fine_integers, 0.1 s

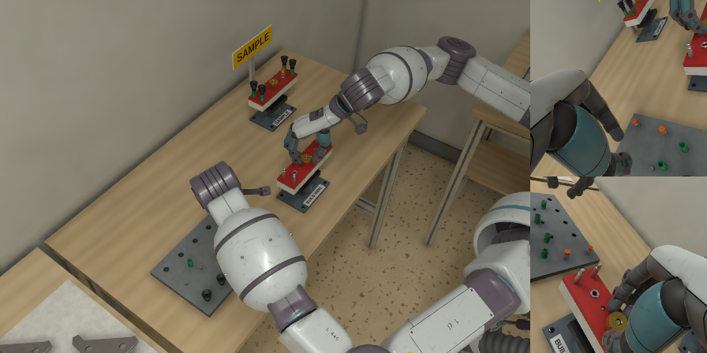R 674 256 147, 1 2 -100, 76 65 2, 24, tips 24 35 153, 34 80 155, 9 80 155. L 690 540 164, 1 -1 -100, -83 55 -1, 7, tips 21 -38 152, 24 -76 154, 9 -55 92. Camera 92 997 1123, 47 -47 -75, -71 -71 0
67390,25626,14745,13166,28488,299,2406,2382,3525,15281,3409,7984,15471,889,7959,15516,68961,53982,16443,-14880,27626,-230,691,2149,-3809,15217,2371,-7613,15397,855,-5466,9166

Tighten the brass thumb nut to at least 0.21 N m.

67375,25632,14737,13159,28492,295,3853,2282,2625,15281,3409,8784,15471,889,8958,15416,68336,53325,12443,-12651,28669,-495,1017,2149,-3509,15318,2271,-8113,15497,855,-5466,9266
